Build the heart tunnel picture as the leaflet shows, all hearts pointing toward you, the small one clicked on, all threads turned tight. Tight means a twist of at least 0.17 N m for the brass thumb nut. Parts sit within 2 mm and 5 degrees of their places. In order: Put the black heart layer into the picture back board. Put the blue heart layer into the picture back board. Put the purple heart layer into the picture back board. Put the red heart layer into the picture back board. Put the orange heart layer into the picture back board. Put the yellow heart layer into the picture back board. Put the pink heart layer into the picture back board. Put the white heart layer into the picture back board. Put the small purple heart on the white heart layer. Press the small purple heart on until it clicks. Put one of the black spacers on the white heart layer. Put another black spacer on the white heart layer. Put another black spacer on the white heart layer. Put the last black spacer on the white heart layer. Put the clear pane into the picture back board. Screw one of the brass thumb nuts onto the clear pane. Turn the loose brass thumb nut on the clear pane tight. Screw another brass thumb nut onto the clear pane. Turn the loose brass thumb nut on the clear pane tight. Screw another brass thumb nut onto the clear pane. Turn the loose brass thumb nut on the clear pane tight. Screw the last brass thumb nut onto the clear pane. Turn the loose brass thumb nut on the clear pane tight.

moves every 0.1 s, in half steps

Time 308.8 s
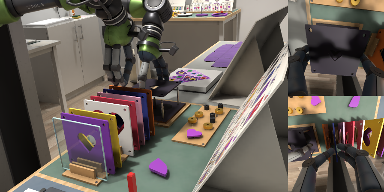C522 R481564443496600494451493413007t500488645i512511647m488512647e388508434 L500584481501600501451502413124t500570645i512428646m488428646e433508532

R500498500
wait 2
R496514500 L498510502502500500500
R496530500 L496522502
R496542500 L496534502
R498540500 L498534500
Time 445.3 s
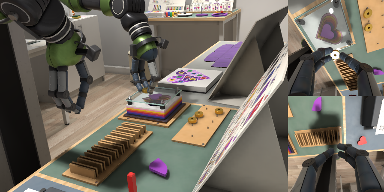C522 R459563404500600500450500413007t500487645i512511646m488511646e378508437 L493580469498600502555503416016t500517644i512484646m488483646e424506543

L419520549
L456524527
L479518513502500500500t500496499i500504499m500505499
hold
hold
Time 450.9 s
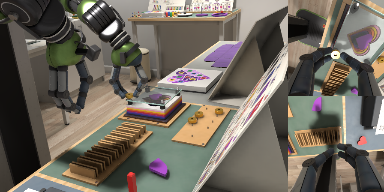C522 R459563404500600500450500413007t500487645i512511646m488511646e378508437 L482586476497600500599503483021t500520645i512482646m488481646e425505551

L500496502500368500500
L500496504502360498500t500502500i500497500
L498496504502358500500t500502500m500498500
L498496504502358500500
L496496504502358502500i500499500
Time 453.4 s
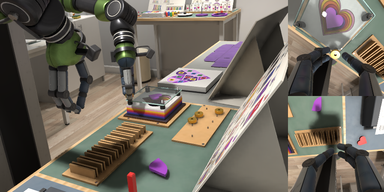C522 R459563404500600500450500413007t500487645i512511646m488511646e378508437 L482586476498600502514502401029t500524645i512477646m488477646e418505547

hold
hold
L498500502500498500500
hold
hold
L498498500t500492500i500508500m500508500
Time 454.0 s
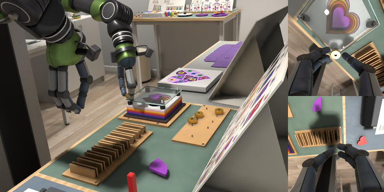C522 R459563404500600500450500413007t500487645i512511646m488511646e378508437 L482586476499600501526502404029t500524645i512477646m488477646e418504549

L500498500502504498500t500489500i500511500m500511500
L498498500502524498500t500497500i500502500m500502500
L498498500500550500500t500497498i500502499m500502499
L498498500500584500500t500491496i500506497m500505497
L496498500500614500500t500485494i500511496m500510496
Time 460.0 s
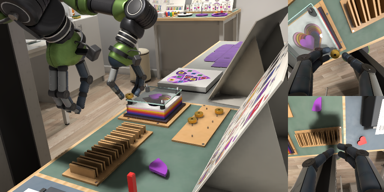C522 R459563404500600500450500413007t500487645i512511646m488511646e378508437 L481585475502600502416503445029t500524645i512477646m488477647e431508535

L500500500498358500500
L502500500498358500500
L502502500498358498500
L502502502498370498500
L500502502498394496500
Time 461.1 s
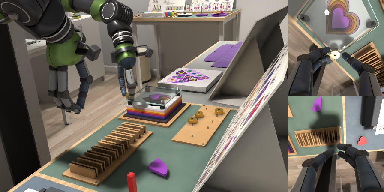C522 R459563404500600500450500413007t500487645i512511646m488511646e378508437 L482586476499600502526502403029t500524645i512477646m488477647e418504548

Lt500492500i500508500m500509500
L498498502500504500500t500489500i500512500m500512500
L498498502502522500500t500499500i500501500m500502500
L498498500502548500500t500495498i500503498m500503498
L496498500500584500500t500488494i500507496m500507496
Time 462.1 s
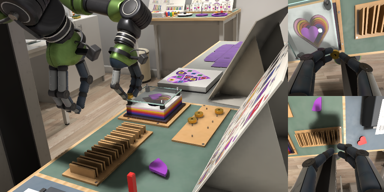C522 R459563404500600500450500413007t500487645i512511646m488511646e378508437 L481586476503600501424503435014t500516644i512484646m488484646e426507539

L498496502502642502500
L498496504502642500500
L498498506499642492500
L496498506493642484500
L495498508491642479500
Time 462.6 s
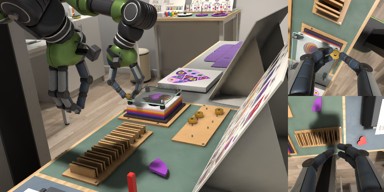C522 R459563404500600500450500413007t500487645i512511646m488511646e378508437 L481586476508600494405509531014t500516644i512484646m488484646e434508533

L497498508495642480500
L500498506503642486500
L502498502512642493500
L504496498520642503500
L504496496526642508500
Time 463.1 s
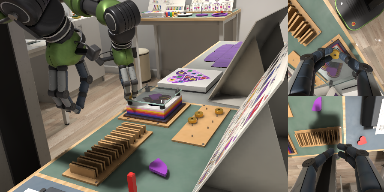C522 R459563404500600500450500413007t500487645i512511646m488511646e378508437 L481586477504600491479509597014t500516644i512484646m488484646e434508534

L504496496522642505500
L502496500514642501500
L502496500504642498500
L502496500502642498500
L502498500500642498500
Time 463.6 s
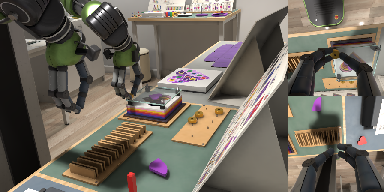C522 R459563404500600500450500413007t500487645i512511646m488511646e378508437 L482586476498600499573502568014t500516644i512484646m488485646e433508538

L500498500500642498500
L498498500500642500500
L498498498500640500500
L496498500498620498500
L496498500496592498500
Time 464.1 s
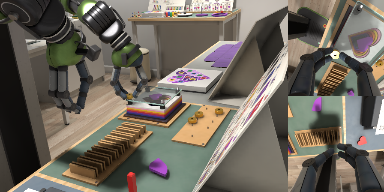C522 R459563404500600500450500413007t500487645i512511646m488511646e378508437 L482586476498600502597503477014t500516644i512485645m488485646e426505550

L498498500496556498500
hold
hold
L498498502
L498498502500500500500
hold
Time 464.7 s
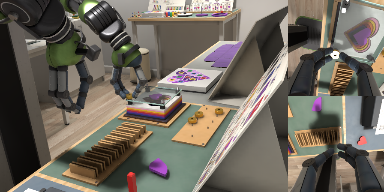C522 R459563404500600500450500413007t500487645i512511646m488511646e378508437 L482586476498600501592502461014t500516644i512485645m488485646e423504552

L498498502500498500500t500494498i500505498m500505498
L498498502500496500500t500499500i500501500m500501500
L498498502500484500500t500501500i500498500m500499500
L498498502500466500500t500502500i500497500m500497500
L500498502500436500500t500503500i500496500m500496500
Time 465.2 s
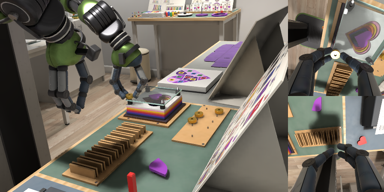C522 R459563404500600500450500413007t500487645i512511646m488511646e378508437 L482586476498600501596502472020t500519645i512482646m488482646e424505552

L500496502500404500500
L502494502500378500500t500502499
L500494504500364498500t500501500m500498500
L500496504502358498500t500502500i500498500m500498500
L498496504502358500500t500502501m500498500
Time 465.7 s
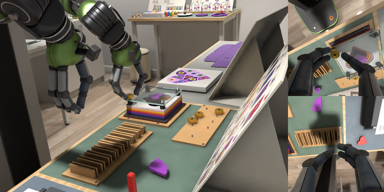C522 R459563404500600500450500413007t500487645i512511646m488511646e378508437 L482586477499600498582502558026t500522645i512479646m488478646e430507543

L496496502502358500500t500502501i500498501
L494498502502358502500
L494498504496356502500
L494498506484358499500
L494498506478358495500
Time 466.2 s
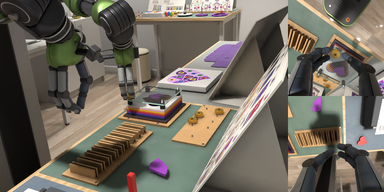C522 R459563404500600500450500413007t500487645i512511646m488511646e378508437 L481586477503600493492507599029t500524646i512477647m488478646e435508533

L492500505478358497500
L494500502484358501500
L496500500493358510500
L498498496501358516500
L500498494509358523500
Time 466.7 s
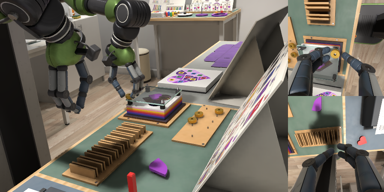C522 R459563404500600500450500413007t500487645i512511646m488511646e378508437 L481586476509599493411511543029t500524646i512477647m488478646e434508534

L500498496509358523500
L500498496505358516500
L498498500501358508500
L496498500500358502500
L498500500500358500500
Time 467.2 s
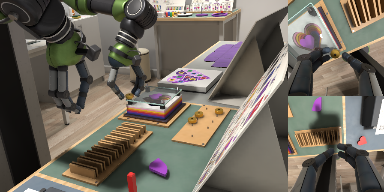C522 R459563404500600500450500413007t500487645i512511646m488511646e378508437 L481586476502600502416503445029t500524646i512477647m488478646e430508536

L500500500498358500500
L502502500498358498500
L502502500498358498500
L502502502498372498500
L502500502498394496500
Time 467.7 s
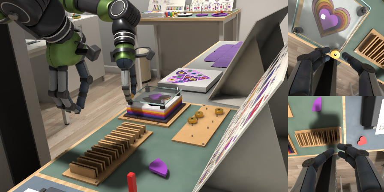C522 R459563404500600500450500413007t500487645i512511646m488511646e378508437 L481586476499600503501503400029t500524646i512477647m488478646e420505545

L500500502498426496500
L500500502498458496500
hold
hold
hold
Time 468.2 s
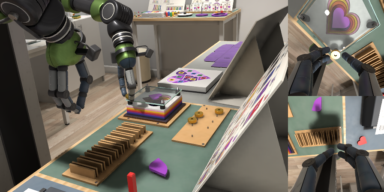C522 R459563404500600500450500413007t500487645i512511646m488511646e378508437 L482586476500600502526502404029t500524646i512477647m488478646e418504548

L498498500
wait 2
Lt500496500i500505500m500503500
L498500500500504500500t500488500i500512500m500511500
L498498500500524500500t500496500i500502500m500502501
L498498500500550500500t500495498i500504498m500504499
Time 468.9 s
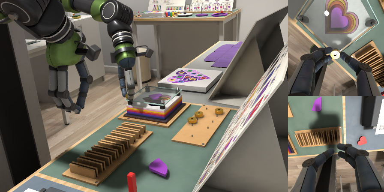C522 R459563404500600500450500413007t500487645i512511646m488511646e378508437 L482586476500600502520502402019t500518646i512482647m488482647e418504548

L496498500500586500500t500490495i500508496m500506497
L496498500500614500500i500509497m500507497
L496496498498632502500
L496496500498640502500t500490496i500509497m500507497
L496496500500642502500t500488496i500511497m500509497
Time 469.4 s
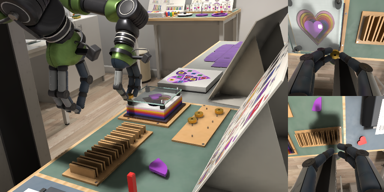C522 R459563404500600500450500413007t500487645i512511646m488511646e378508437 L481586476502600502439502421016t500516644i512483646m488484646e424506541

L496498502500644502500t500487495i500512496m500510497
L498496502502644502500
L498496504500642500500m500511496
L498498506499642490500t500487495
L496498506493642482500
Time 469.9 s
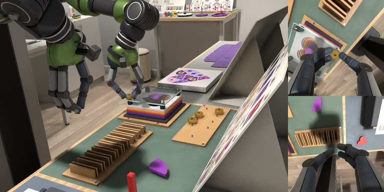C522 R459563404500600500450500413007t500487645i512511646m488511646e378508437 L481586476505600497401506512015t500516644i512484646m488484646e434508533

L495498508491642477500
L497498508495642480500t500489496i500511496m500509497
L500496506503642486500t500487495i500512495m500511496
L502496502512642493500i500513495
L504496498520642501500t500488495
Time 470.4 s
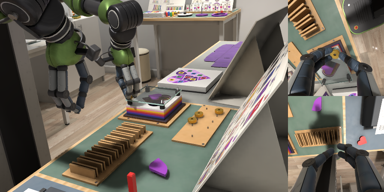C522 R459563404500600500450500413007t500487645i512511646m488511646e378508437 L481586477507599489460513591015t500515644i512483647m488483646e433508534

L506496496526642508500
L504496496522642505500
L502496498514642501500
L502498500504642498500
L502498500500642498500
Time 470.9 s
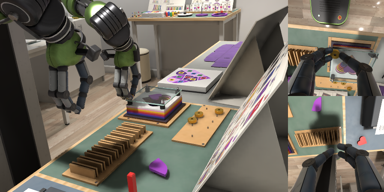C522 R459563404500600500450500413007t500487645i512511646m488511646e378508437 L482586476498600498558503582015t500516644i512484646m488484646e434508535

L500498500500642498500
L500498500500644498500
L498498498500644498500
L498498498498640498500
L498498498498618498500
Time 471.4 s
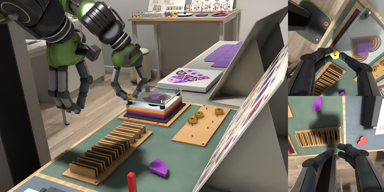C522 R459563404500600500450500413007t500487645i512511646m488511646e378508437 L482587476497600502600503492015t500516644i512484646m488484646e427506548

L498498500496592498500
L498498500496556498500
hold
hold
L498498500498502500500t500492497i500508497m500507497
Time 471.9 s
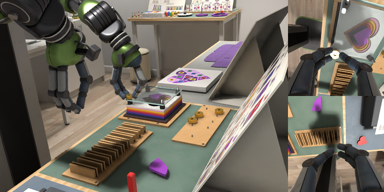C522 R459563404500600500450500413007t500487645i512511646m488511646e378508437 L482587476499600501592502461015t500516644i512484646m488484646e423504552

hold
hold
L498498500500496500500t500496499i500504499m500504499
L498498500500490500500t500499500i500501500m500500501
L498498500500474500500t500501500i500499500m500499500
L500498502500454500500t500502500i500498500m500497500
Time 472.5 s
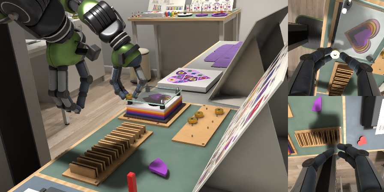C522 R459563404500600500450500413007t500487645i512511646m488511646e378508437 L482586476498600501594502466018t500518645i512483647m488483647e424505552

L500498502500420502500t500503500i500496500m500496500
L500496502500390500500t500503500
L500494502500368500500m500498500
L500496504500360498500t500502500i500498500m500498500
L498496504502358500500t500502500i500498500
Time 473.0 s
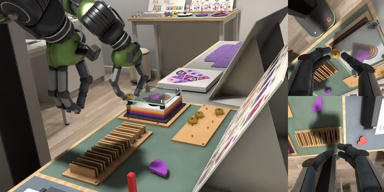C522 R459563404500600500450500413007t500487645i512511646m488511646e378508437 L482586476498600498592503540026t500522645i512479647m488479646e430507544

L496496506502358500500t500502500
L496496504502358502500m500499500
L496496504500358502500
L494498504490358501500
L492498505482358497500
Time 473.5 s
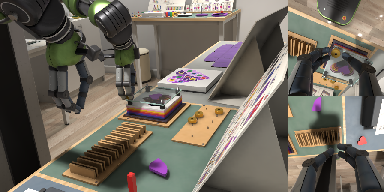C522 R459563404500600500450500413007t500487645i512511646m488511646e378508437 L482585476501600495513505599029t500524645i512477647m488477647e435508533

L492500505478358497500
L492500505480358499500
L496500502488358505500
L496500500497358514500
L500498496507358520500
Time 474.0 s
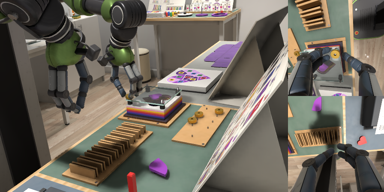C522 R459563404500600500450500413007t500487645i512511646m488511646e378508437 L481586477510599490422515561029t500524645i512477647m488477647e433508534

L500498494510358525500
L500498496509358521500
L500498498503358512500
L498498500500358506500
L498498500498358502500
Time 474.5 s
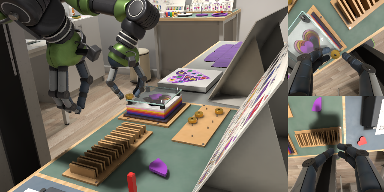C522 R459563404500600500450500413007t500487645i512511646m488511646e378508437 L481586476502600501407502463029t500524645i512477647m488477647e432508535

L498500500498358500500
L500502500500358500500
L500502500500358498500
L502502500500362498500
L500502502498382496500
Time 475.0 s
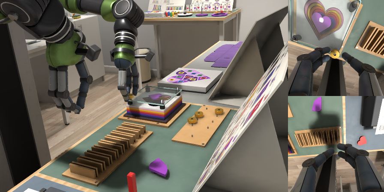C522 R459563404500600500450500413007t500487645i512511646m488511646e378508437 L481586475499600503484503401029t500524645i512477647m488477647e421506544

L502500502498408496500
L500500502498444496500
hold
hold
hold
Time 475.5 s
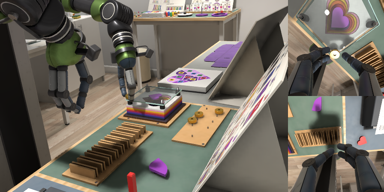C522 R459563404500600500450500413007t500487645i512511646m488511646e378508437 L482586475499600502526502403029t500524645i512477647m488477647e418504548

hold
L498500504t500497500i500504500m500504500
L498498504498504500500t500489500i500512500m500512500
L498498504500522500500t500498500i500501500m500501500
L498498502500548500500t500494498i500506498m500505498
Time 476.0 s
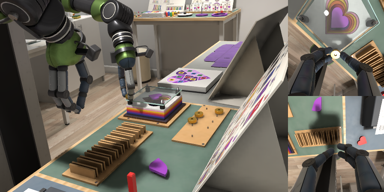C522 R459563404500600500450500413007t500487645i512511646m488511646e378508437 L482586476500600502519502402019t500519646i512482647m488483647e418504548

L498498500500584500500t500488495i500509496m500508496
L496498500500614500500t500484494i500512496m500512496
L496496498498634500500
L496496500498640500500i500511496
L496496502500642502500
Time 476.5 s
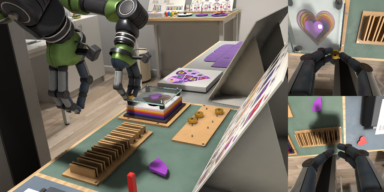C522 R459563404500600500450500413007t500487645i512511646m488511646e378508437 L481586476502600501439503421015t500516644i512484646m488484646e423506541

L496498502500642502500m500511496
L498498504502644502500
L498496504500642500500
L498498506499642490500
L496498506493642482500
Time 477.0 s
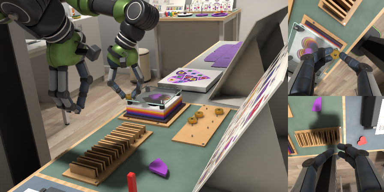C522 R459563404500600500450500413007t500487645i512511646m488511646e378508437 L481587476505600497401506512015t500516644i512484646m488484646e434508533

L497498508491642477500
L497496508495642480500
L500496506503642486500
L502496504512642495500
L504496500520642503500
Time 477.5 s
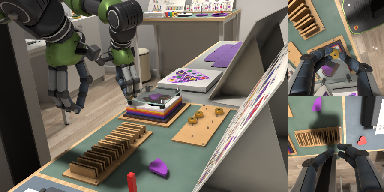C522 R459563404500600500450500413007t500487645i512511646m488511646e378508437 L481586477507599489460513591015t500516644i512484646m488484646e433508535

L504496498526642508500
L504496498522642503500
L504498498514642501500
L502498500506642498500
L502498500502642498500
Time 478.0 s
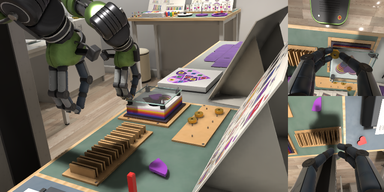C522 R459563404500600500450500413007t500487645i512511646m488511646e378508437 L482587477498600498558502581015t500516644i512484646m488484646e434508536

L500498502500642498500
L500498500500642498500
L500498500498642498500
L498498498498638498500
L496498500498618498500
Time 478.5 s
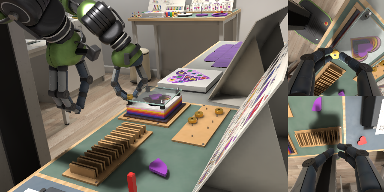C522 R459563404500600500450500413007t500487645i512511646m488511646e378508437 L482587476497600501600503493015t500516644i512484646m488484646e427506548

L496498500498592498500
L498498500498558498500
hold
hold
L498498502498502500500
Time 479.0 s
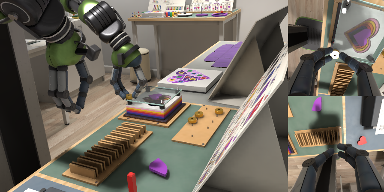C522 R459563404500600500450500413007t500487645i512511646m488511646e378508437 L482587476499600501592502461015t500516644i512484646m488484646e423504552

hold
hold
L498498502500496500500t500494498i500506498m500506498
L498498502500492500500t500501500i500501500m500501500
L500498500500476500500t500501500i500498500m500498500
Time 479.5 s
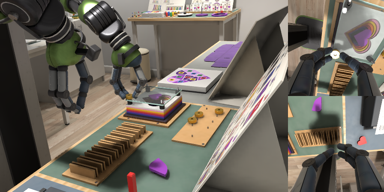C522 R459563404500600500450500413007t500487645i512511646m488511646e378508437 L482586476498600501593502463017t500518645i512483647m488484646e423504552

L500498502500456500500t500502500i500497500m500497500
L500498502500422500500t500503500i500496500m500496500
L500498504500392500500t500503500
L502496502500370500500t500503500i500497500m500497500
L500496504500362500500t500502500
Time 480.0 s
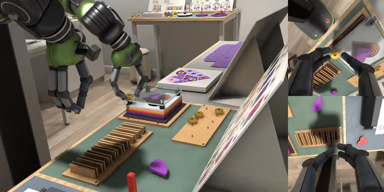C522 R459563404500600500450500413007t500487645i512511646m488511646e378508437 L482586477498600498596503529026t500522645i512478647m488479646e428506547

L498494502502360500500t500502500m500498500
L496494504502360500500i500499500
L496494504502360500500
L496496504500360502500
L494498504492360501500
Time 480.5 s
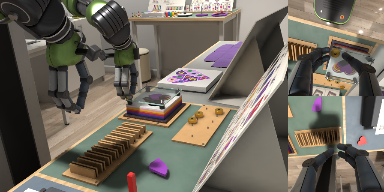C522 R459563404500600500450500413007t500487645i512511646m488511646e378508437 L482586477501600496526504597029t500523645i512477647m488478646e434508535

L494498506482360499500t500501500
L492498505478360497500
L492500503480360499500
L494500502488360503500
L496500500495360512500
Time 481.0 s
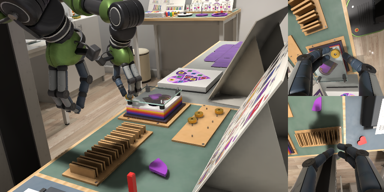C522 R459563404500600500450500413007t500487645i512511646m488511646e378508437 L481586477510599489432515572030t500524645i512477647m488478646e433508535

L500498496505360518500
L500498494510360525500
L500498496509362521500
L500498498503362514500
L498498500500360506500
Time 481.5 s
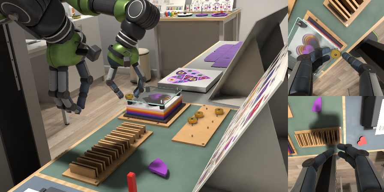C522 R459563404500600500450500413007t500487645i512511646m488511646e378508437 L481586476503600500402503480030t500524645i512477647m488478646e434508533

L498498500500360502500
L498498500500360500500
L500500500498360500500
L500502498498360500500
L502502500498362498500
